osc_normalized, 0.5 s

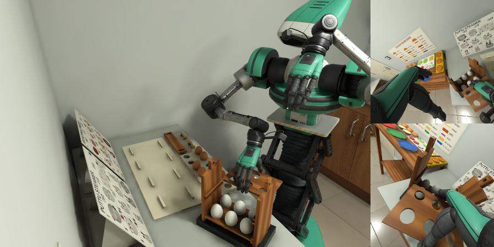R 450 7 142, 1 15 -99, 100 4 2, 96, tips 15 -22 118, 21 113 120, 5 112 123, -12 112 118, -29 106 101. L 456 125 512, 0 0 -100, -100 0 0, 96, tips 15 12 123, 21 -106 124, 4 -106 125, -13 -107 122, -28 -104 102. Base. Camera 1245 402 829, -66 -61 -44, -66 75 -4

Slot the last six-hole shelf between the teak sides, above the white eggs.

[-0.039, -0.006, 0.000, 0.000, 0.000, 0.000, -1.00, 0.009, 0.001, -0.003, 0.000, 0.000, 0.000, 0.000, 0.000, 0.000, 0.000, 0.000, 0.000, 0.010, -0.011, 0.005, 0.000, 0.000, 0.000, 0.000, 0.000, 0.000, -1.00, 0.000, 0.000, 0.000, 0.000, 0.000, 0.000, 0.000, 0.000, 0.000, 0.000, 0.000, 0.000, 0.000, 0.000, 0.000, 0.000, 0.000, 0.000]
